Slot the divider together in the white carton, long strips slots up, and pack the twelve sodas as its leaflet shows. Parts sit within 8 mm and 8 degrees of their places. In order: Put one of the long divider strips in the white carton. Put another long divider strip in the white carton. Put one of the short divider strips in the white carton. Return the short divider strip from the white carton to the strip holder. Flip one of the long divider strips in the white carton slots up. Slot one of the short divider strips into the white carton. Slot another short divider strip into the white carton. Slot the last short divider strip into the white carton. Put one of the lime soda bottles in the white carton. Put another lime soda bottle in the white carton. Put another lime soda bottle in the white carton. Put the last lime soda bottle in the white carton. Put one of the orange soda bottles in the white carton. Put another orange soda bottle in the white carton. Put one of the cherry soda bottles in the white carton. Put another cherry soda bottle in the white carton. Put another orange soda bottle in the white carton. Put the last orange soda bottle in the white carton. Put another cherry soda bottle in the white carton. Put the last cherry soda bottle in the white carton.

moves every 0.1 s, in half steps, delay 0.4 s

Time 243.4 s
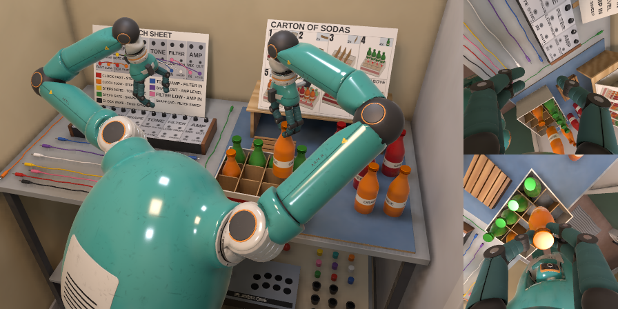C539 R528668485507600500552496414012t500486644i512516646m488515645e565618424 L442672537521596520570471566049t500534645i512468647m488467646e365654528

R485514505
hold
hold
hold
R506506503
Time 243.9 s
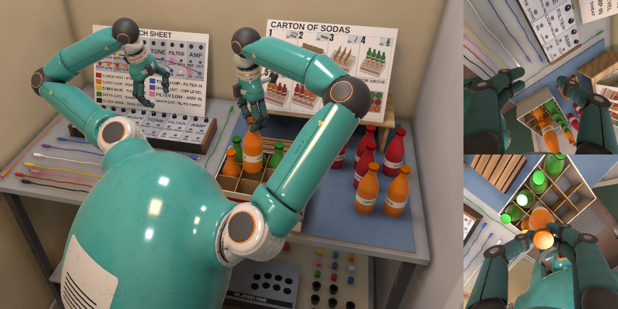C539 R512670491507600499552496414012t500486644i512516646m488515645e556616435 L442672537521596520570471566049t500534645i512468647m488467646e365654528

R511516506
R508516503
R502512500
R500510500
R500512500
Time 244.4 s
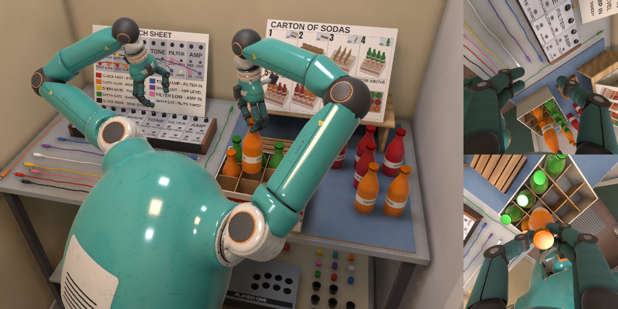C539 R513672492507600499552496414012t500486644i512516646m488515645e557617435 L442672537521596520570471566049t500534645i512468647m488467646e365654528

R500516500
R498522500
R496536499502500498500
R494552497503498496500
R495568495503498494500e504512511
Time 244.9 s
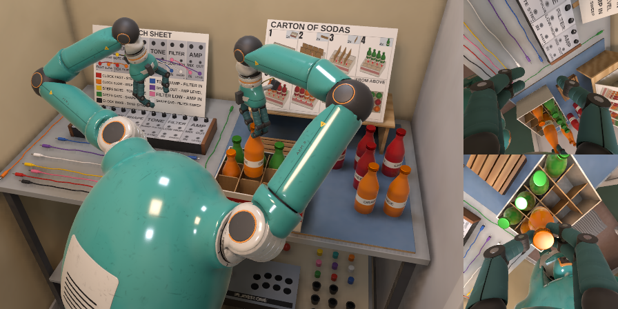C539 R513676492507600499552496414012t500486644i512516646m488515645e558618436 L442672537521596520570471566049t500534645i512468647m488467646e365654528

R495576495505500495500e504514513
R496564497e506516513
R498546500e504516513
R500528500
R500518500
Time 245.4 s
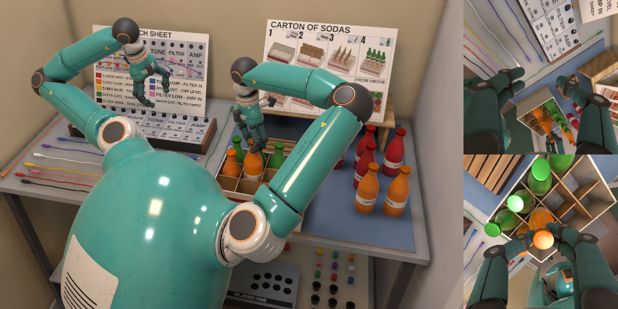C539 R512692491510599502552496415012t500486644i512516646m488515645e559622439 L442672537521596520570471566049t500534645i512468647m488467646e365654528

hold
hold
hold
R500502500t500519491i500481492m500484493
Rt500507497i500493498m500494498
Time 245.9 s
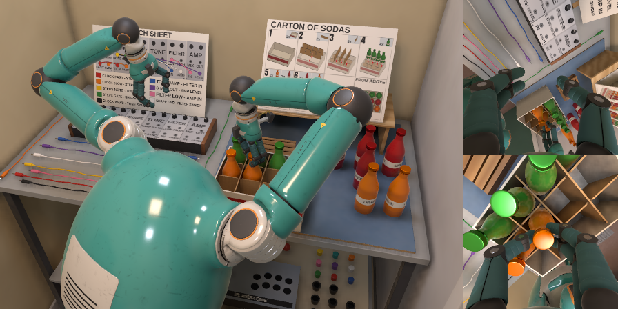C539 R512700491510599502552497415012t500486644i512516646m488515645e560625441 L442672537521596520570471566049t500534645i512468647m488467646e365654528

R500500498t500499500i500501500m500501500
Rt500498500i500502500m500502500
R498500500t500497500i500503500m500503500
R498496500t500497500i500504500m500504500
R500482500t500486501i500513500m500514501
R502462500t500481501i500519500m500518501
R506436499500496500500t500484501i500515500m500515501
R518420501500494500500i500508500m500509500
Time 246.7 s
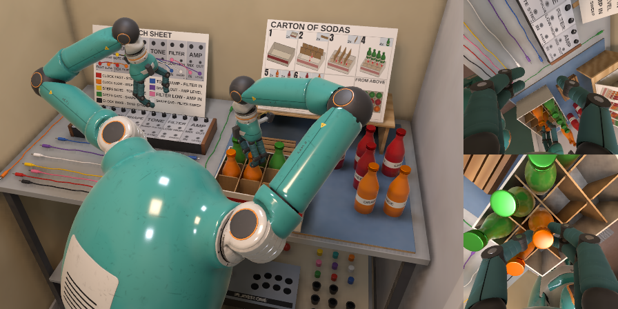C539 R512699491510599502552497415022t500481644i512521647m488519646e560625441 L442672537521596520570471566049t500534645i512468647m488467646e365654528

R556446506500492502500
R592482510500492502500t500498500e540514458
R608502511500492500500
R610504512500492500500
R606506511500492500500
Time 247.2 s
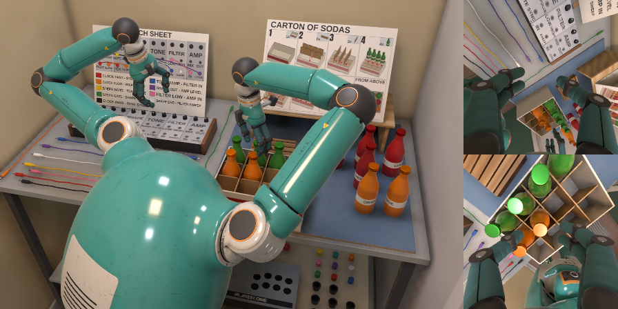C539 R520685492509600503556497417057t500463645i512537647m488536646e562622435 L441672537521596520570471566049t500534645i512468647m488467646e365654528

R607506513500492500500
R607504513502492500500
R608504511502492500500e523520476
R608504511500492498500e517518485
R605506513500492498500e514520492
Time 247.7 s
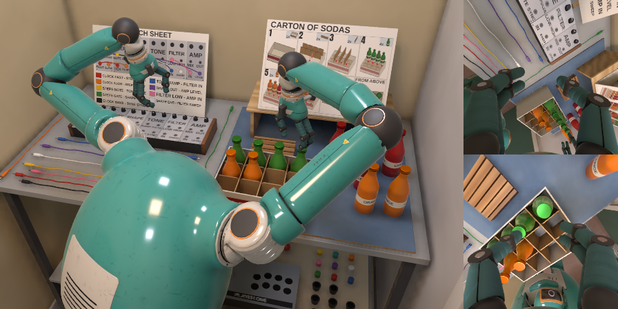C539 R550686496507600504563498422058t500462645i512537647m488537646e574629425 L442672537521596520570471566049t500534645i512468647m488467646e365654528

R607506513500492500500e512524500
R608504511500492500500e509524504
R604504510502492500500e506520511
R598508511502492500500e501516516
R570516508e501516514
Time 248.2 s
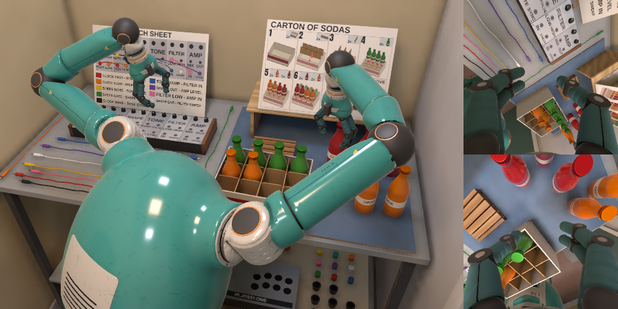C539 R577687499507600505568499427058t500462645i512537647m488537646e578636422 L442672537521596520570471566049t500534645i512468647m488467646e365654528

R538522505500496498500e504518509
R516516503
hold
hold
hold
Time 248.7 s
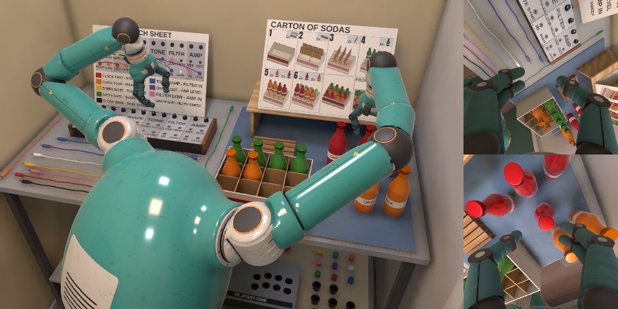C539 R598691502505600506572500431058t500462645i512537647m488537646e580641425 L442672537521596520570471566049t500534645i512468647m488467646e365654528

R502514500t500504500i500496500m500496500
R504528499t500512500i500488500m500488500
R504534499t500512500i500488500m500488500
R502534500t500512500i500488500m500488500
R500528500t500512500i500487500m500488500
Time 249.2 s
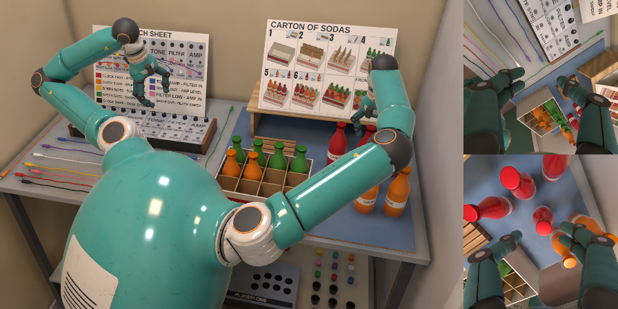C539 R599693502506600506572500431057t500463645i512536647m488536646e580642426 L442672537521596520570471566049t500534645i512468647m488467646e365654528

R500520500t500512500i500488500m500488500
R500510500t500504499i500496499m500497499
R500504500t500511495i500491496m500491496
Rt500519491i500485493m500486494
Rt500522489i500482492m500483493
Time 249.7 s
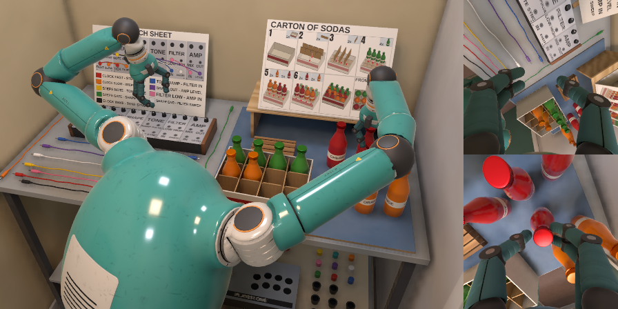C539 R600701502506600506572500431019t500482645i512518647m488518647e581645425 L442672537521596520570471566049t500534645i512468647m488467646e365654528

Rt500522489i500481492m500483493
Rt500523488i500480492m500481493
Ri500479492
Rt500524487i500479491m500481492
Rt500525487
R500496500t500525486i500479490m500480491
R500482500t500526486i500478490
R498460500
R498430500
R494408499
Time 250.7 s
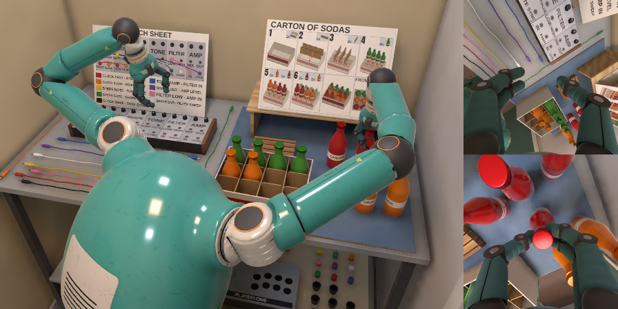C539 R600701502506600506572500431013t500485644i512515646m488515645e582646425 L442672537521596520570471566049t500534645i512468647m488467646e365654528

R481402495
R464408487498500500500
R441424479e485456483
R425442474e489458472
R416452471498500500500
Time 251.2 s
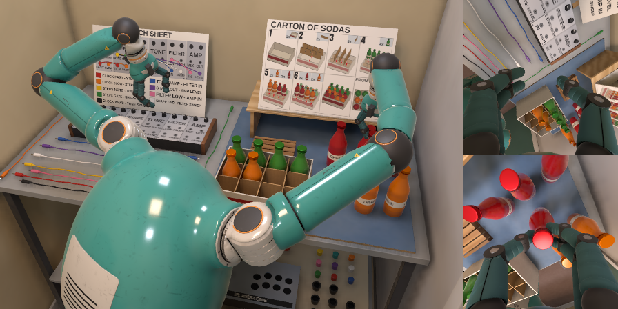C539 R599685502506600506572500431012t500485644i512515646m488515645e578638426 L442672537521596520570471566049t500534645i512468647m488467646e365654528

R414456470
R414454470
R412456470
R412456472498500500500
R412458472e477466490
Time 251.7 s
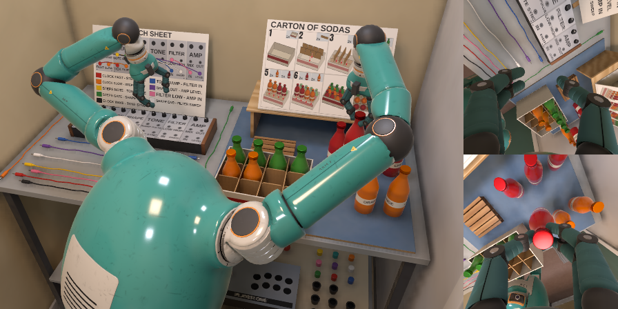C539 R578667494507600505572498431012t500485644i512515646m488515645e575628419 L442672537521596520570471566049t500534645i512468647m488467646e365654528

R410472472e479468490
R414492470498500502500e485478491
R435530478
R458564486498500500500
R481564495
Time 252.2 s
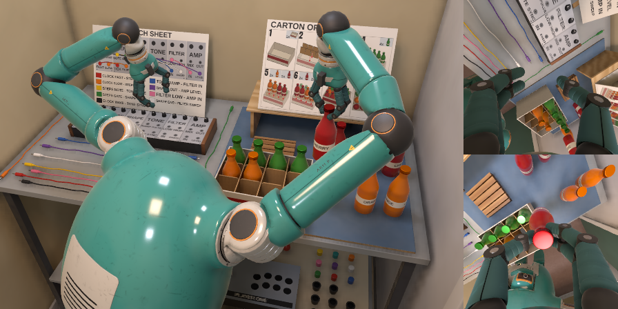C539 R554656486508600504572497431012t500485644i512515646m488515645e571620415 L442672537521596520570471566049t500534645i512468647m488467646e365654528

R494544499498500502500
R500520500
hold
R500498500
hold
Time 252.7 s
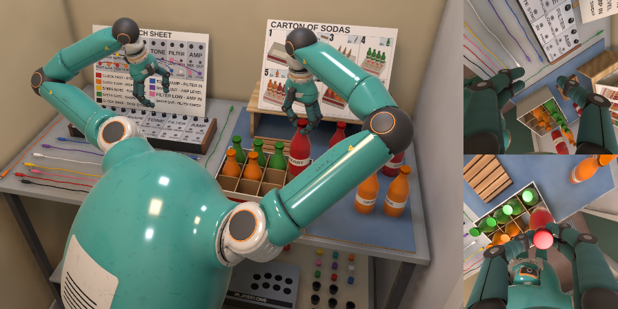C539 R543668482508600503572496431012t500485644i512515646m488515645e572622415 L442672537521596520570471566049t500534645i512468647m488467646e365654528

R500500500
R500508500
R498516500
R498518500
R500518500
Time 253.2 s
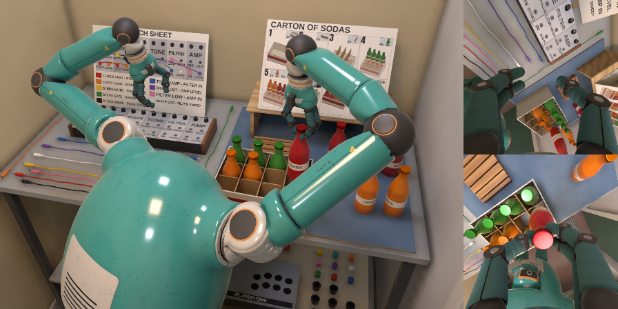C539 R543670482507600502572496431012t500485644i512515646m488515645e573622415 L442672537521596520570471566049t500534645i512468647m488467646e365654528

R500520500
R500524500e502504498
R500536500502500500500e505506497
R500550498502500498500
R500568498502500498500
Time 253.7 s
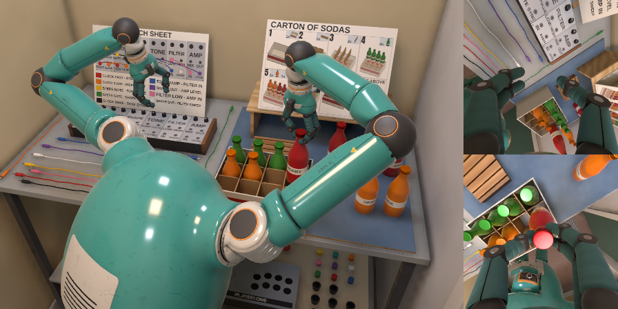C539 R543675482507600502572496431012t500485644i512515646m488515645e574625415 L442672537521596520570471566049t500534645i512468647m488467646e365654528

R498576498
R498564498
R500546500
R500530500
R500518500e500500500
